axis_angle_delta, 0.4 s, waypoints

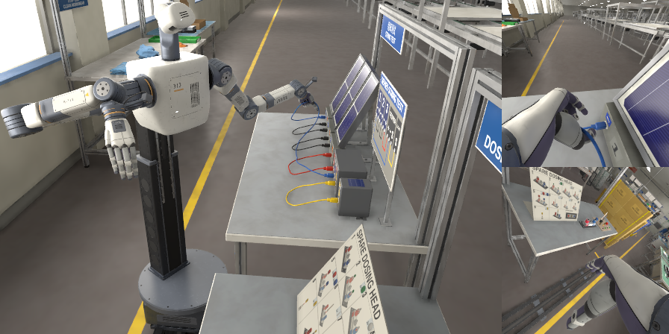R 363 -422 325, 0 0 -100, 91 -42 0, 96, tips 15 -12 123, 21 106 124, 4 106 125, -13 107 122, -28 104 102. L 125 940 109, 45 43 -79, 69 -72 0, 18, tips 15 -24 124, 15 -70 125, 6 -44 73, -10 -40 66, -21 -39 60. Base. Camera 1333 -987 863, -59 67 -45, 75 66 0

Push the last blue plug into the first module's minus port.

right position: 0.0 0.0 -0.1; rotation: -0.39 0.78 0.48 0.4
left position: -2.0 -2.0 3.6; rotation: -0.30 0.02 -0.95 0.4; gripper: 1.8; thumb: 0.0 0.0 0.0; index: 0.0 0.1 0.0; middle: 0.0 0.1 0.1; ring: 0.0 0.0 0.0; little: 0.0 0.0 -0.1
base: 0.0 0.0 0.0
